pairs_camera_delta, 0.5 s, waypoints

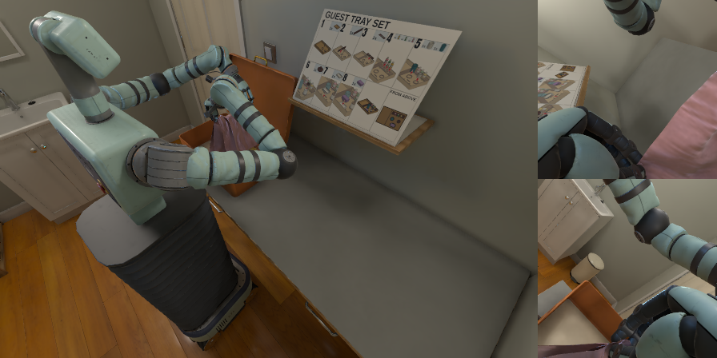R -206 -229 941, 0 55 83, -64 -64 43, 0, tips 13 35 103, 18 47 105, 3 47 104. L -90 -307 1006, 24 69 69, -73 -34 60, 0, tips 14 -35 102, 18 -47 105, 4 -47 105. Base. Camera 836, -7 -69 -72

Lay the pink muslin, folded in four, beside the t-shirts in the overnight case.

R: position x=+1 y=+1 z=-1 rotation rx=+0.1 ry=-0.1 rz=+0.1 thumb thumb_x=+0 thumb_y=+4 thumb_z=-2 index index_x=-1 index_y=-5 index_z=-2 middle middle_x=+0 middle_y=-1 middle_z=-1 | L: position x=+1 y=+1 z=-1 rotation rx=+0.1 ry=-0.1 rz=+0.1 thumb thumb_x=+1 thumb_y=-13 thumb_z=-6 index index_x=-1 index_y=+12 index_z=-5 middle middle_x=+0 middle_y=+6 middle_z=-3 | base forward=+4 left=+55 turn_left=+1.2
